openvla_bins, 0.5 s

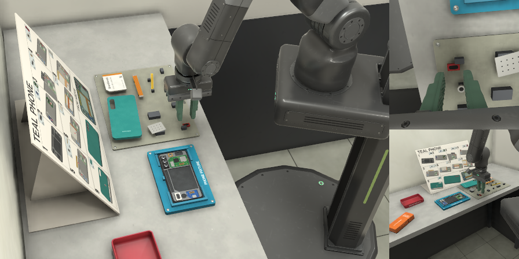R -22 -39 1489, -6 71 70, -96 16 -24, 24. Camera 1060, 6 -71 -71

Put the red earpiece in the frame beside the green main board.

128 133 132 128 128 128 56
